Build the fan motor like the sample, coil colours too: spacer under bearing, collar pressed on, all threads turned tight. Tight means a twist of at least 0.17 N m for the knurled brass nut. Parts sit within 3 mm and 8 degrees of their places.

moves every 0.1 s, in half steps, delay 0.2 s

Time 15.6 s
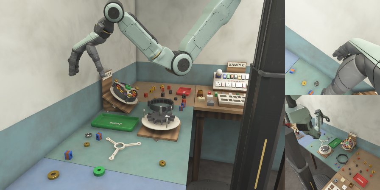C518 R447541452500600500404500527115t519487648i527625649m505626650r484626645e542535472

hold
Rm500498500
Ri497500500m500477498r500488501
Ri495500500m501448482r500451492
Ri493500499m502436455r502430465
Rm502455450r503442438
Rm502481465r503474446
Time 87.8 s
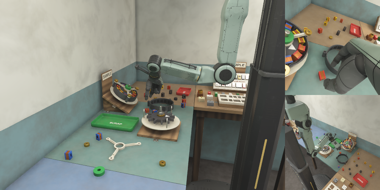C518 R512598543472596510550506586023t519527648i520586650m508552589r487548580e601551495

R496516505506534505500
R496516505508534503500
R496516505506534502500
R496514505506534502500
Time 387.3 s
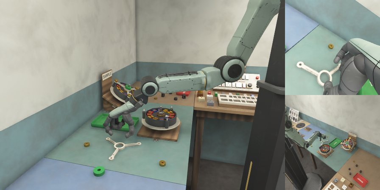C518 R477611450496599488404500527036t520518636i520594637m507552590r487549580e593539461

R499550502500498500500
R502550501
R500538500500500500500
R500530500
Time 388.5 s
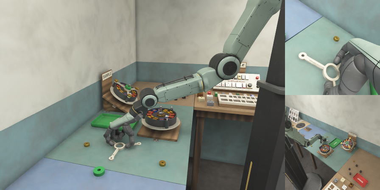C518 R476625450497599488404501527036t520518635i520594637m507552590r487549580e587536460

Rt502506493i502495493
hold
Rt501504497i501495497
Rt499498502i499500500
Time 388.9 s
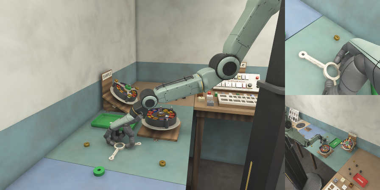C518 R477626450497599488404501527029t522523629i522590631m507552590r487549580e587536460

Rt499501503i500497500m500500499r500500498
Rt500504502i501494499m501500496r500500496
Rt500506500i501493498
Rm500500496r499500496
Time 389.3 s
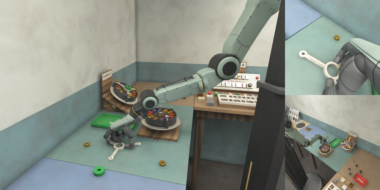C518 R477626450497599488404500527028t522524631i522589631m508552588r487549578e588536460

Rt500508496i501493497m500500496r499500497
Rm500500496r500500497
R500498500i501493498m500500496r500501497
R500488500m500500496r500501497
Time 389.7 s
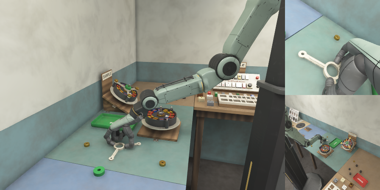C518 R477626450497599488404500527027t522524629i522588630m508552582r486549574e588536460

R500466500
R500442500t501506498m500500497r500501497
R500418500
R502402501m500501498r500501497
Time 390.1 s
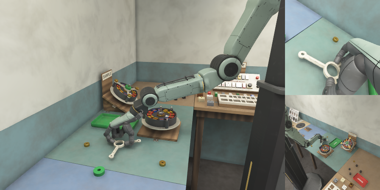C518 R477619450496599488404500527026t522525629i522588630m508552578r486550570e591538460

R504394505500498500500
R513398513500496497500
R529408525500490497500
R545422540500484500500
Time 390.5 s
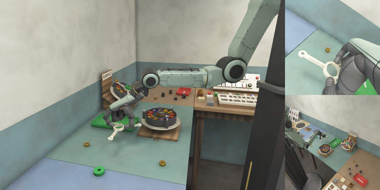C518 R478597451497599488403500526027t522525629i522588630m508553576r486551567e596540461

R561444555500480500500
R575466563498478499500
R580486566500476497500
R581498569500474497500
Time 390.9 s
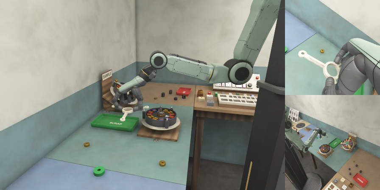C518 R491584462498599488401499512027t522525629i522588630m508553576r486551567e608543465

R578502570498474499500
R579502568500476500500
R579504565501476498500
R574508562500476497500t500508498i501492498m500501499r500501500
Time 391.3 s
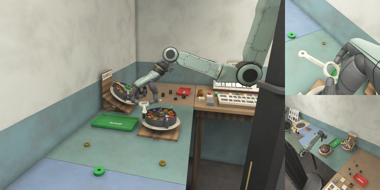C518 R509584477500599487400499493026t522525629i522587630m508553576r486551567e620545468

R565516557500480497500
R555524550501482498500
R537536534501488498500t500507498
R518546516
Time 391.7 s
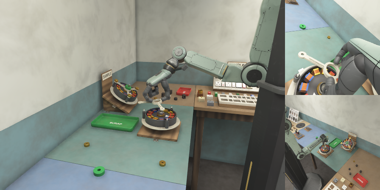C518 R524587489502599488403499477026t522526629i522587631m508554575r486552567e625546467

R506546505501498498500
R502538501
R500522500
hold
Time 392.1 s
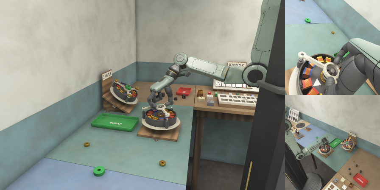C518 R526596491503599488403500475026t522526629i522587631m508554575r486552567e626546467

hold
hold
R500500500495500504500
R502500501490500507500
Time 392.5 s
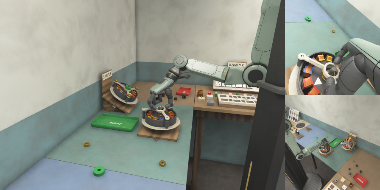C518 R526597491503599488403500475026t522526629i522587631m508554575r486552567e627546467

R502500504486500509500
R504500505483500512500
R502500504486500512500
R502500501492502507500
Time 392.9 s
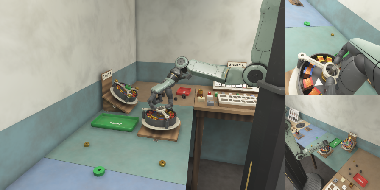C518 R526597491496597478404490476026t522526629i522587631m508554575r486552567e627546467

R502500501496502502500
hold
hold
hold
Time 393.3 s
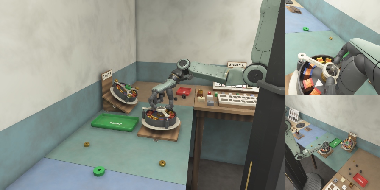C518 R526597491493596474404486477026t522526629i522587631m508554575r486552567e628546467

R500498500503500502500
R498496499508500503500
R500498497508500503500
R501502498
R502506501
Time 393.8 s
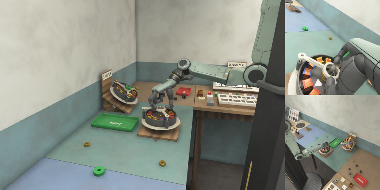C518 R526597491491597477404486476026t522526629i522587631m508554575r486552567e629546466

R500508500
R500510500
R500510500
R500510500
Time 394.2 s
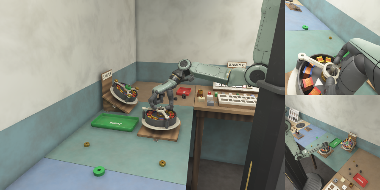C518 R526599491491597478404485476026t522526629i522587631m508554575r486552567e629546466

R500510500
R500510500
R500508500
R500506500
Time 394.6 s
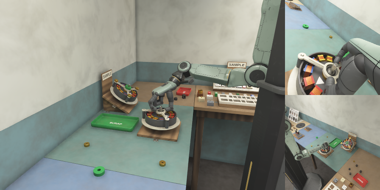C518 R526601491491597478404486476026t522526629i522587631m508554575r486552567e629546466

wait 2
Rt500503499i501495498
Rt501500500i500499500
Rt500499500i500501500
hold
Rt500498500i500502500
R500500500i500502500
Rt498495505i498505505m500500501r500500501
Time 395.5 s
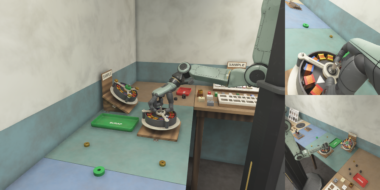C518 R526602491491597478404485476029t522524629i522589631m508554575r486552567e629546466

Rt496495508i498505507m500499506r500498505
Rm500499507r500499506
Rm500500507r500499506
Rt499499501m500500507r500499506
Rm500499506r500498505
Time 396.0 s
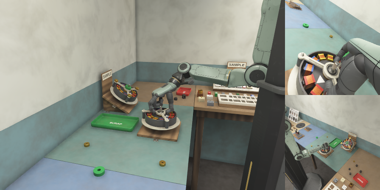C518 R526602491491597478404485476036t519519636i520594638m508553582r486551573e629546466

R500498500m500499505r500498504
R500496500t502499500
R502492501t502500499
R502486501
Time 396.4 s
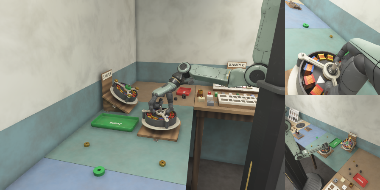C518 R526602491491597478404486476036t518518637i520594638m508553588r486549578e629546466

R500476500
R500468500
R500466500
R500468500
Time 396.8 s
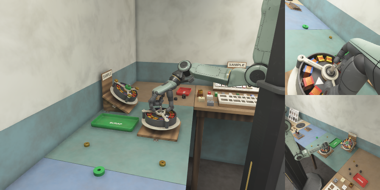C518 R526599491491597478404485476036t520518636i520594638m508552590r486548579e629546466

R498476499
hold
R500498500
hold
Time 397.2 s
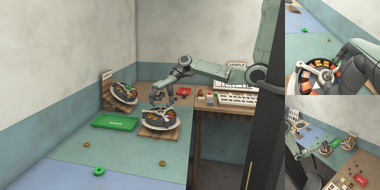C518 R526592491491597478404485476036t520518636i520594638m508552590r486548579e629546466

hold
Rt500499501i500501501m500500501
Rt501493507i501508508m499501514
Rt503483511i504520511m498516539
Rt496475510i508525509m499551554
Rt497479505i508516504m501567542
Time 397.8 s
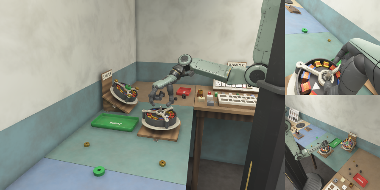C518 R526592491491597478404485476044t521514641i520601644m507552599r486548579e629546466

Rt501488501i506506501m502546518
Rt501494499i503504499m502528502
Ri502503499
hold
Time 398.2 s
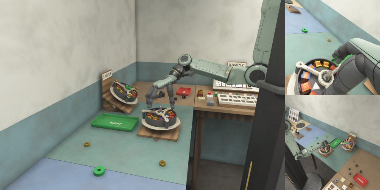C518 R526592491491597478404485476111t520489648i530623650m508616650r486548579e629546466

R498488496t499504501i500496500m500492500
R493464490500498500500t500508501i500493500m500488500
R478456470503496500500t500511501i500492499m500488500
R455466443506494499500t500511500i500493498m500491500
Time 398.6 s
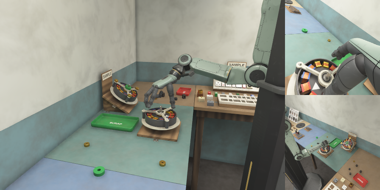C518 R526590490491597478404486476111t519489648i530619651m508620650r486548579e629546466

R443480423505492496500t500510500i500493499m500490500
R438490417505492496500t500510500i500492500m500489500
R436498419506492499500t500510500i500491500m500489500
R436500419506492499500t500511500i500490500m500489500
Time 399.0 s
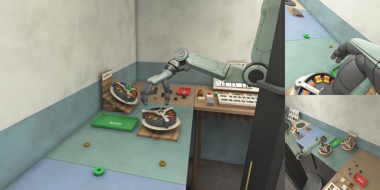C518 R516583478494598482405489471085t520503649i530609650m508606650r486548579e623546467

R438498417506492499500t500510500i500489500m500490500
R438498417504490501500t500510500i500489500m500495500
R436500416504490501500t500503500i500495500m500497500
R436500416506492499500t500502500i500497500
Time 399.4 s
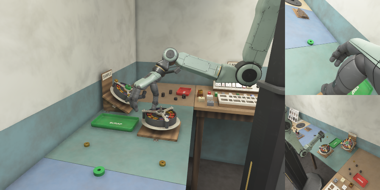C518 R502583460497599486407492464059t520516649i530596650m508593650r486548579e612544467

R438500417506492499500t500499500i501500500
R438500417504492501500t500504500i500498500m500498500r500500499
R438498417506492502500t500501500i500499500m500499500r500500501
R438498417507490500500t500502500m500499500
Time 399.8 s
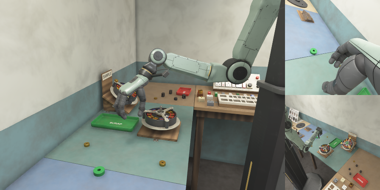C518 R488583441499600491410495458053t520519649i531592650m508591650r486548579e597540464

R438500417506490499500m500501500r500500501
R438500417504492501500
R438504420506492502500
R443512426506492502500
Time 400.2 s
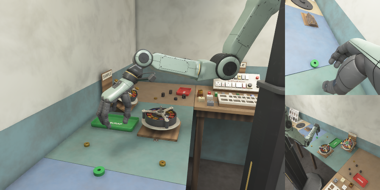C518 R476583425500600495412498452050t520521649i530591650m508590650r486548580e585535458

R453522439504492501500
R472534464
R488534486
R497520498
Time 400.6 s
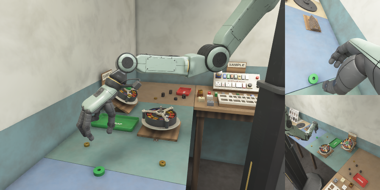C518 R463587408501600500416500446051t520521649i530591650m508591650r486548580e568523449

hold
hold
hold
R500504500
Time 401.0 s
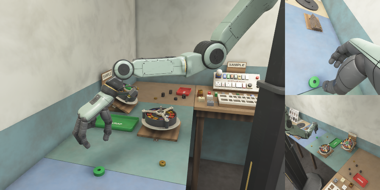C518 R462590407500600500416500446051t520521649i530591650m508591650r486548580e568523449

R500514500e500512500
R500530500e500530500
R502544501e500542500
R500548500e498542499
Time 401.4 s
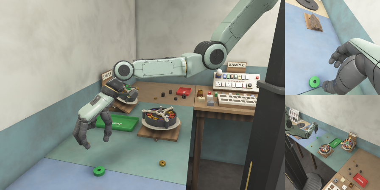C518 R462593407500600500416500446051t520521649i530591650m508591650r486548580e568526449

R500548500e498540499
R500538500e500540500
R500524500e503538500
hold
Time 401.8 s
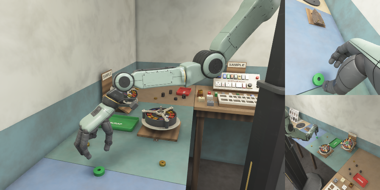C518 R462604407500600500416500446051t520521649i530591650m508591650r486548580e568535449

hold
hold
hold
hold
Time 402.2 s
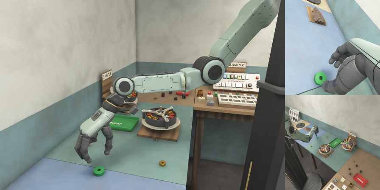C518 R462605407500600500416500446051t520521649i530591650m508591650r486548580e568537449

R501518498
R501538498
R501544498501500498500
R500540500
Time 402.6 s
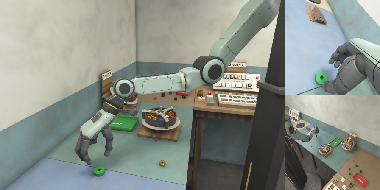C518 R462610407500600500416500446051t520521649i530591650m508591650r486548580e567537448

R500536500
R502534501
R500526500
R500520500
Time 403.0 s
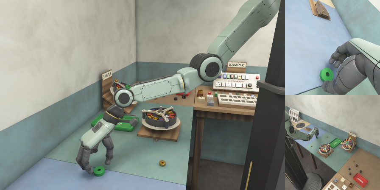C518 R462618407501600500416501446051t520521649i530591650m508591650r486548580e564534447

R500512500
hold
hold
hold
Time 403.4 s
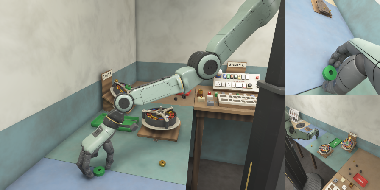C518 R462621407501600500416501446051t520521649i530591650m508591650r486548580e562532447

Rt500504500i500497500m500497500
R498498499t500505500i500496500m500495500
Rt500505500i500496500m500495500
Rt500505500i500496500m500495500
Rt500504500i500496500m500495500
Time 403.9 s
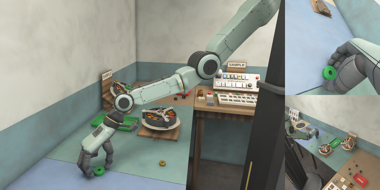C518 R462621407500600500416500446043t520525649i530588650m508587650r486548580e562532447

Rt500504500i500496500m500495500
Rt500505500i500496500m500495500
Rt499500500i500496500m500501500
Rt500512497i500496499m500495498r500500499
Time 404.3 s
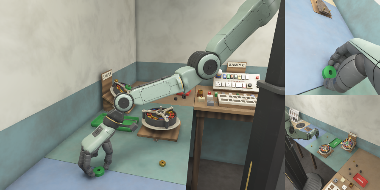C518 R462621407500600500416500446035t520529649i531583650m508582650r486548580e562532447

Rt503534489i498486496m499484494r500500497
R503496500t507550477i497477492m499476489r500500496
R502488501t506548479i497476492r500500496
R505468506i497474491m499475489r500500496
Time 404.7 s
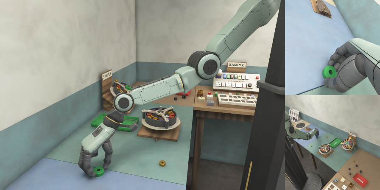C518 R462620407501600500416501446030t520532648i531582650m508581650r486548577e563533447

R512450514t506547478r500500497
R524450531t507550475i497473490m498474488r500501497
R535458547t508554472i496470489m498472487r500501497
R541464554r500501497
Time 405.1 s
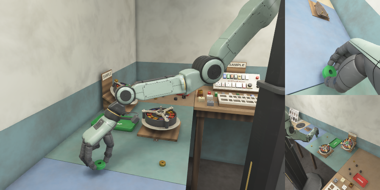C518 R465611410500600500416500446029t520533648i531582650m507580649r486549573e570539450

R549466565r500501497
R557468577m502475488r500501497
R564468581
R564468584i497468488r500502499
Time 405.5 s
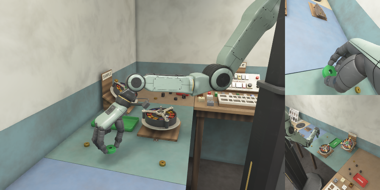C518 R475604425500600500416500446028t521533648i530583650m504578649r486550569e584549457

R563468586
R563468586
R564468584t506553473
R564468584501500498500
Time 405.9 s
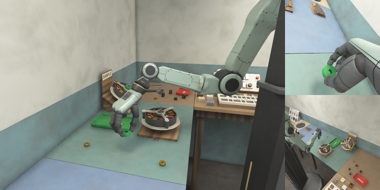C518 R490596443499600500416499446028t521533648i532583650m505578649r486552568e597555464

R566466585
R564466584
R563468586
R563468586
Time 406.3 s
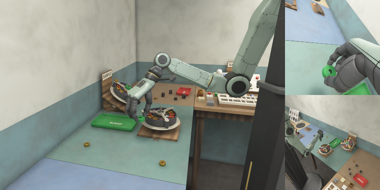C518 R504588461499600500416499446028t520533648i532582650m505578649r486552568e608558468

R562470583
R559474581
R557484577
R551494569
